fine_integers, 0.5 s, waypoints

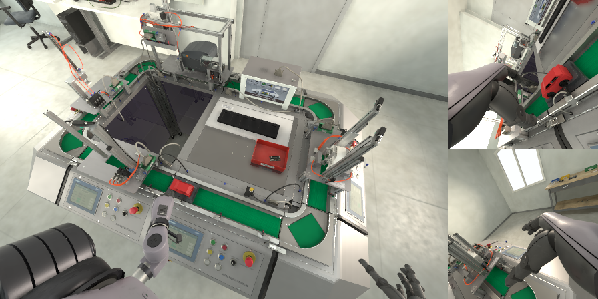R 442 -377 299, 77 37 -51, 45 -89 3, 96, tips 15 -12 123, 26 105 124, 5 106 125, -16 106 122, -40 102 103. L 196 351 130, 9 56 -82, -88 -34 -32, 46, tips 15 -5 124, 24 -88 125, 5 -44 74, -11 -40 66, -27 -37 59. Base. Head 36 60. Camera 214 39 885, 41 29 -87, 59 -81 0
44231,-37690,29908,-24932,-6146,-14227,9600,1500,-1204,12307,2592,10543,12444,500,10634,12532,-1610,10619,12174,-3972,10203,10318,19606,35072,13044,-21759,13601,3183,4613,1487,-481,12435,2425,-8811,12544,500,-4376,7416,-1132,-4025,6600,-2698,-3731,5944,0,0,0,6249,10464

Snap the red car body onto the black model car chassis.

done
